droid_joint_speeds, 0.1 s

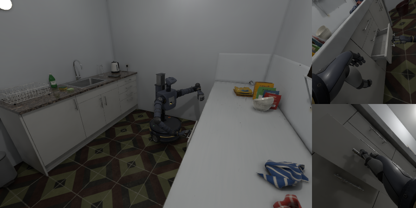R joints 57 47 -114 90 -77 -69 149, 586 -186 406, 86 30 -41, 39 14 91, 0, tips 65 96 80, 23 82 105, 5 84 111, -14 80 106, -24 37 55. L joints 100 71 -65 124 95 -72 23, 451 216 752, 14 -10 -98, -81 56 -18, 60, tips 15 -9 124, 21 -84 125, 4 -85 125, -12 -85 122, -28 -87 110. Torso joints 253. Base. Camera 1354 -1516 1525, -66 63 -41, 70 72 -1

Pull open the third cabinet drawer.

[-0.09, 0.20, -0.04, 0.24, -0.12, -0.11, -0.06, 1.00, 0.000, 0.000, 0.000, 0.000, 0.000, 0.000, 0.000, 0.000, 0.000, 0.000, 0.000, 0.000, 0.000, 0.000, 0.000, 0.00, 0.00, 0.00, 0.00, 0.00, 0.00, 0.00, 0.38, 0.000, 0.000, 0.000, 0.000, 0.000, 0.000, 0.000, 0.000, 0.000, 0.000, 0.000, 0.000, 0.000, 0.000, 0.000, 0.000, 0.000, 0.000, 0.00]
